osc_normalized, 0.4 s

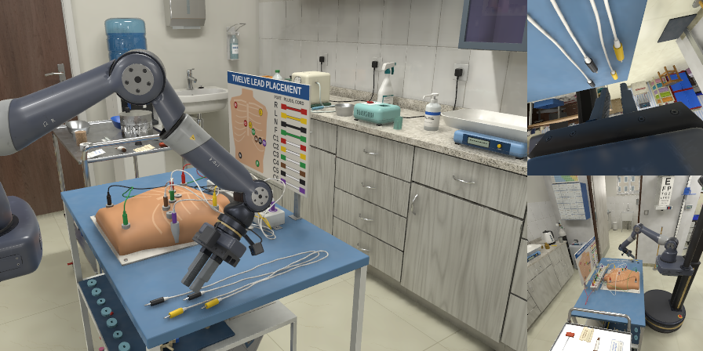R 419 -233 57, -73 -11 -67, 15 -99 0, 21. Base. Camera 110 -986 563, 51 80 -32, 84 -54 -1

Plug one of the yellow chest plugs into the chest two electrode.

[-0.100, -0.023, -0.052, -0.004, 0.032, -0.014, 0.61, 0.000, 0.000, 0.000]
